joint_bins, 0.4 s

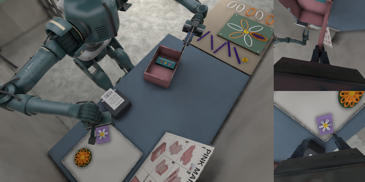R joints 112 83 -114 111 -88 87 -110, 378 -416 104, 0 1 -100, -69 -72 -1, 86. L joints 63 61 -65 88 150 -61 100, 501 188 191, 10 -96 -26, 99 11 -2, 6. Torso joints 319. Base. Camera 614 -436 782, -27 35 -90, 83 56 -4

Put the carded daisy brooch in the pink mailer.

115 134 123 111 121 112 107 199 128 128 128 128 128 128 128 13 128 128 128 128
